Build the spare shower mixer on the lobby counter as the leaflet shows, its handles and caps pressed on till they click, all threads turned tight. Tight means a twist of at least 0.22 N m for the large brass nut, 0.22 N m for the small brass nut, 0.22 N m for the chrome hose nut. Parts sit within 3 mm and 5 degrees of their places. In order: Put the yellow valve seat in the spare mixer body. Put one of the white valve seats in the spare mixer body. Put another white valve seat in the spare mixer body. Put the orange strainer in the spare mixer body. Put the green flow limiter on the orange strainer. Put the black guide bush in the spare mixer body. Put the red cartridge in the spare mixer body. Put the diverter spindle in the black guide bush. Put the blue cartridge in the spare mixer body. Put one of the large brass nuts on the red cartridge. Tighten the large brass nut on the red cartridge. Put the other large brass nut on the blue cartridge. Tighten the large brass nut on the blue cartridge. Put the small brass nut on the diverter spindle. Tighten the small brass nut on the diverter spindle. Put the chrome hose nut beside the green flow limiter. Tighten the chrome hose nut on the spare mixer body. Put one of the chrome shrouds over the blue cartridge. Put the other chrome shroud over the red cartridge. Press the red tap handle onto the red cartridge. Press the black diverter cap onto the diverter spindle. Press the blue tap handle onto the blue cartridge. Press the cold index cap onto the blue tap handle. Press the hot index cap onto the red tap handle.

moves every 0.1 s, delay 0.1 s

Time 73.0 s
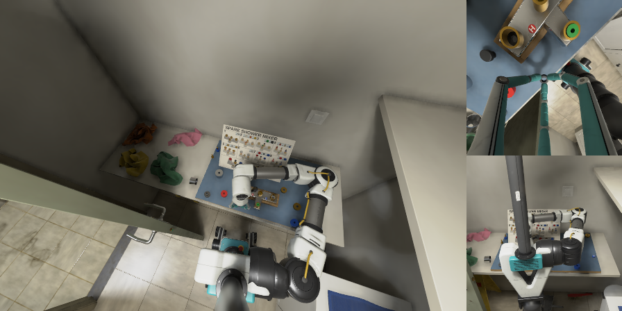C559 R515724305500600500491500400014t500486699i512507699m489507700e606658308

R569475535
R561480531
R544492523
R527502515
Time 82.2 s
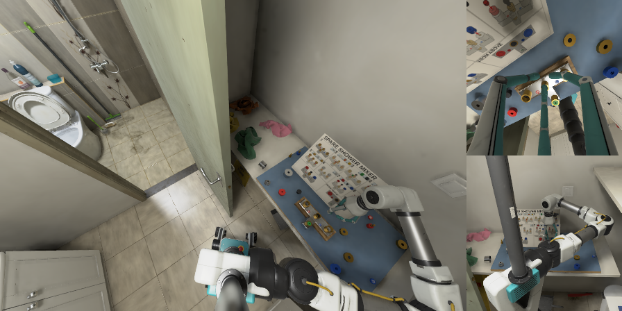C559 R637708285499600500448500415024t500482700i516509700m484509700e640653198

R589505472500511499500e493502481
R589507476500511499500e497501492
R589510481500511498500e502500505
R588514486500511498500e505501513
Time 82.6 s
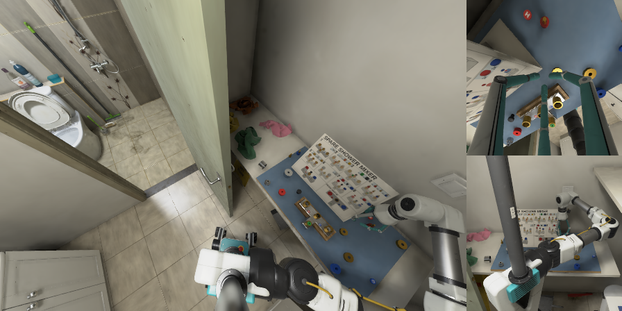C559 R666711278499600500438499422024t500482700i516509700m484509700e638653194

R578521491500511498500
R565527495500509498500
R543528497500507498500
R523526499
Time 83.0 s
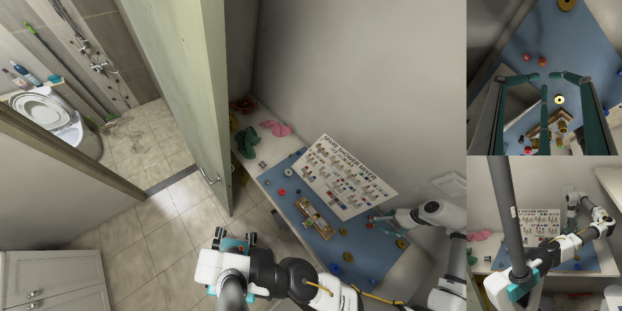C559 R688719275499600500430499429024t500482700i516509700m484509700e640653199

R509517499500502499500
R502508499500501499500
R499502499
hold
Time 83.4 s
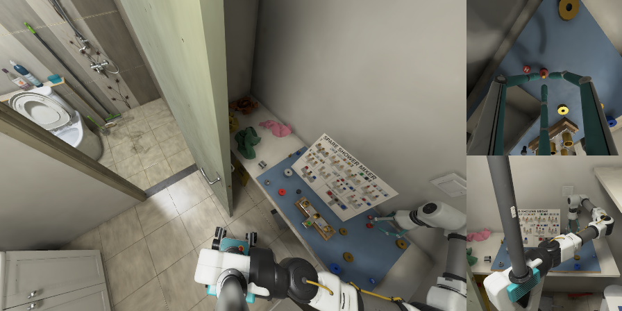C559 R691723275500600500429500430024t500482700i516509700m484509700e640653200

hold
hold
R499503500
R499509500
R499516500
